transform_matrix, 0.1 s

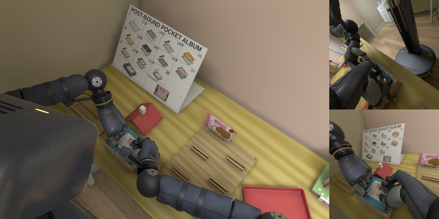R 406 102 89, 8 70 -71, 100 -9 1, 8, tips 15 35 124, 23 58 126, 6 58 125, -10 40 66, -21 39 60. L 415 193 68, -1 1 -100, 55 84 0, 10, tips 18 -29 107, 18 -64 108, 7 -44 64, -10 -42 56, -22 -41 51. Base. Camera 61 -177 896, 54 26 -80, 45 -89 2
right matrix: 0.058 0.995 0.075 0.406 0.706 -0.094 0.702 0.102 0.706 0.013 -0.708 0.089; gripper: 0.008; thumb: 0.015 0.035 0.124; index: 0.023 0.058 0.126; middle: 0.006 0.058 0.125; ring: -0.010 0.040 0.066; little: -0.021 0.039 0.060
left matrix: -0.836 0.549 -0.006 0.415 0.548 0.836 0.009 0.193 0.010 0.004 -1.000 0.068; gripper: 0.010; thumb: 0.018 -0.029 0.107; index: 0.018 -0.064 0.108; middle: 0.007 -0.044 0.064; ring: -0.010 -0.042 0.056; little: -0.022 -0.041 0.051
base: 0.000 0.000 0.000

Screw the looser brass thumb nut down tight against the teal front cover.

right matrix: 0.066 0.995 0.071 0.405 0.708 -0.097 0.699 0.102 0.703 0.004 -0.711 0.085; gripper: 0.010; index: 0.023 0.058 0.125; middle: 0.006 0.062 0.127; ring: -0.010 0.040 0.067
left matrix: -0.984 0.177 -0.005 0.415 0.177 0.984 0.007 0.195 0.006 0.006 -1.000 0.068; gripper: 0.011; thumb: 0.018 -0.029 0.106; index: 0.018 -0.065 0.108; middle: 0.007 -0.044 0.068; ring: -0.010 -0.041 0.060; little: -0.021 -0.040 0.054
